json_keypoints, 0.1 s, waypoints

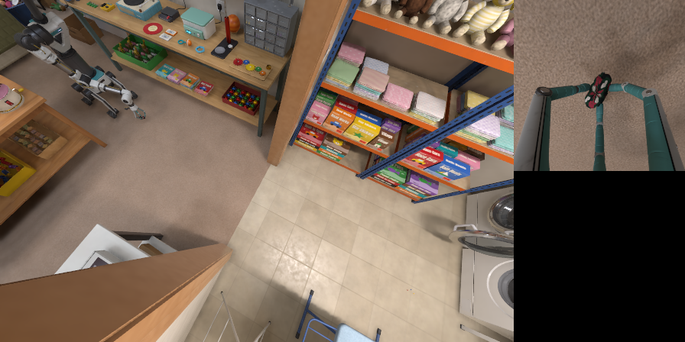R 565 -39 70, 0 0 -100, -33 95 0, 39, tips 0 -27 199, 21 13 199, -22 14 199. Base. Camera 2386 -650 1848, -13 34 -93, 88 47 5
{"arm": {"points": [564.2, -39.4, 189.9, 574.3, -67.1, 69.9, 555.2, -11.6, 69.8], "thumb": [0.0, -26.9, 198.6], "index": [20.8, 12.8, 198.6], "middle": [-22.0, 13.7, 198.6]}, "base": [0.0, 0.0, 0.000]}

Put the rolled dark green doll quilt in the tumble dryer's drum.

{"arm": {"points": [556.2, -28.5, 286.7, 586.3, -63.3, 173.7, 566.2, -25.1, 165.2], "thumb": [0.0, -11.8, 194.6], "index": [3.8, -0.2, 192.6], "middle": [-5.7, 1.3, 192.6]}, "base": [0.6, -0.2, 0.000]}
